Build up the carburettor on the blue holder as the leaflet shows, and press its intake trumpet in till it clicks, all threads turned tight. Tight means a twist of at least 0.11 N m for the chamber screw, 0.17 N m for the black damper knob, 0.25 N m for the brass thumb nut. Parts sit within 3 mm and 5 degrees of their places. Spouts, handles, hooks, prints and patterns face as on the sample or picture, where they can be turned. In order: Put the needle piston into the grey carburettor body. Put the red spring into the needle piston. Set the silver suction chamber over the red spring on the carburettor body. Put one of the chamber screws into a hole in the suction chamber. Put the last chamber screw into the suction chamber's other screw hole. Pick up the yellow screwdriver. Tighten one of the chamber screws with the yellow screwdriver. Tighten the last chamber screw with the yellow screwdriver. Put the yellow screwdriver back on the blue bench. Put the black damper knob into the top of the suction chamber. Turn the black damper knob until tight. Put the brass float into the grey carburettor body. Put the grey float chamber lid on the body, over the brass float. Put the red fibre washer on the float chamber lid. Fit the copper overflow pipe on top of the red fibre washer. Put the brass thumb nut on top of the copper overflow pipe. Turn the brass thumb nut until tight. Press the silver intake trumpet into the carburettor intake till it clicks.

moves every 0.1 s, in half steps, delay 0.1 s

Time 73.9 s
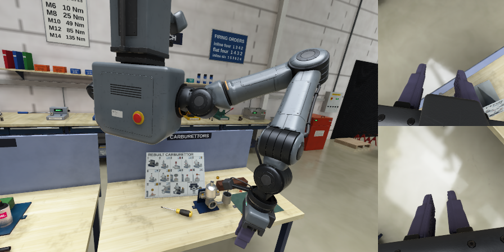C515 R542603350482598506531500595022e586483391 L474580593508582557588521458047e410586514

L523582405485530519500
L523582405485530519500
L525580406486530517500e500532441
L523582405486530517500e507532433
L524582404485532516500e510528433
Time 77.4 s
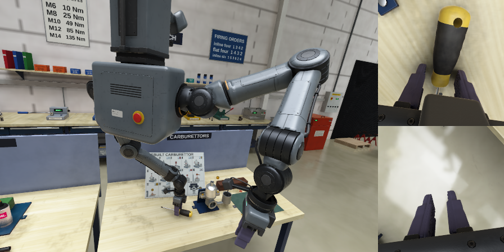C515 R542603350482598506531500595022e586483391 L499705485501600500471500404047e427597481

Le515488529
L500500500500500500460e517486525
L500500500500500500460
L500502500499500502460
L498504499
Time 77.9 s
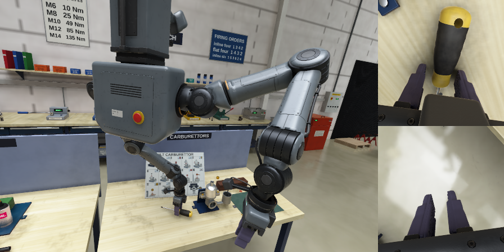C515 R542603350482598506531500595022e586483391 L499706485501600500471500404039e430594486

L503500499500500500461
hold
L500500500
hold
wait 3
R496512514505490503530 L500486500
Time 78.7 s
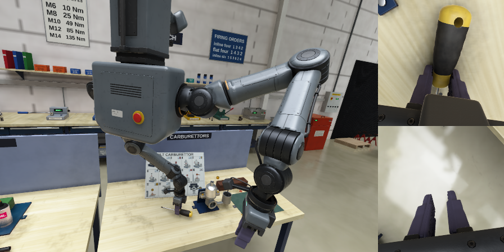C515 R542603350482598506531500595022e586483391 L499706485501600500471500404028e431594486

R489526531512480508500 L500470500
R484544551518466512500 L502462501501500498500
R479556570525454513500 L504460500500500496500
R474562588532444516500 L507452500501498491500
R473564601538436515500 L512444500501498487500
